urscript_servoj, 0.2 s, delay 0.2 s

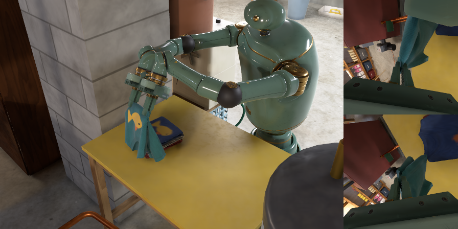R joints 102 -2 -72 49 -132 78 103, 721 70 267, 47 38 -80, -83 -13 -55, 7. L joints 111 22 -84 78 102 -127 19, 680 188 297, 46 39 -80, -83 -12 -54, 6. Torso joints 217. Base. Camera 830 1339 1098, -17 -80 -58, -97 23 -3
servoj([1.7868, -0.0300, -1.2509, 0.8547, -2.2991, 1.3609, 1.8019]) # right
rq_move(239) # right
servoj([1.9334, 0.3753, -1.4700, 1.3551, 1.7814, -2.2191, 0.3277]) # left
rq_move(240) # left
set_torso([0.217])
set_base([0.000, 0.000, 0.0000])

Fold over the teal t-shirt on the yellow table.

servoj([1.7745, -0.0056, -1.2547, 0.8286, -2.3338, 1.2817, 1.7924]) # right
rq_move(244) # right
servoj([1.8876, 0.3053, -1.4424, 1.2633, 1.6006, -2.0868, 0.2407]) # left
rq_move(244) # left
set_base([0.000, 0.000, 0.0004])
